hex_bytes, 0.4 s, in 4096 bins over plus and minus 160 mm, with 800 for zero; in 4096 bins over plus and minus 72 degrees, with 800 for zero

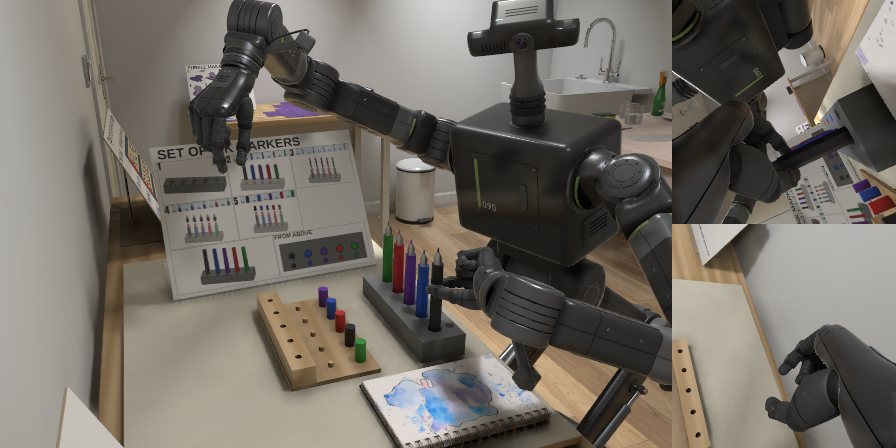R -162 222 876, 0 100 0, -46 0 -89, 17, tips 15 25 124, 15 69 126, 6 44 74, -10 40 66, -21 39 60. L 154 409 819, -72 26 65, -67 0 -74, 6, tips 16 -32 124, 16 -59 125, 7 -45 62, -10 -43 56, -22 -42 50. Base. Camera 536, -1 35 94, 100 2 0

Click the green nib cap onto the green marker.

800800800800800800D318008008008008008008008008008008008008008008008627FE81A800800800FFF800800800800800800800800800800800800800800800800800800
